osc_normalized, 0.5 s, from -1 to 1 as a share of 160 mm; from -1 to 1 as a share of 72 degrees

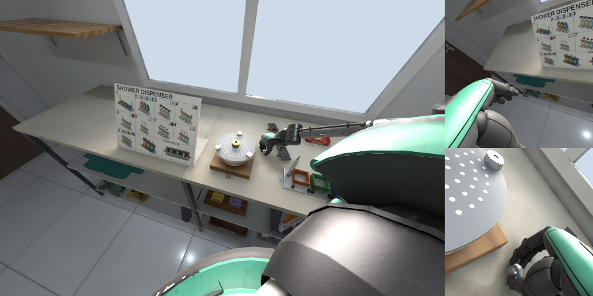R 386 -489 15, 0 1 -100, 95 -30 0, 13, tips 15 32 125, 24 59 125, 6 61 125, -9 40 60, -21 40 55. L 380 197 391, 0 0 -100, -100 0 0, 96, tips 15 12 123, 21 -106 124, 4 -106 125, -13 -107 122, -28 -104 102. Base. Head -32 45. Camera 82 -43 554, 58 -37 -72, -53 -85 2

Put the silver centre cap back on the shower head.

[0.014, 0.021, 0.275, 0.001, 0.002, 0.029, 0.99, -0.010, -0.040, 0.022, 0.006, 0.015, 0.007, 0.003, 0.004, 0.006, -0.006, 0.005, -0.014, -0.002, 0.008, -0.017, 0.000, 0.000, 0.000, 0.000, 0.000, 0.000, -1.00, 0.000, 0.000, 0.000, 0.000, 0.000, 0.000, 0.000, 0.000, 0.000, 0.000, 0.000, 0.000, 0.000, 0.000, 0.000, 0.000, 0.000, 0.000, 0.000, 0.000]
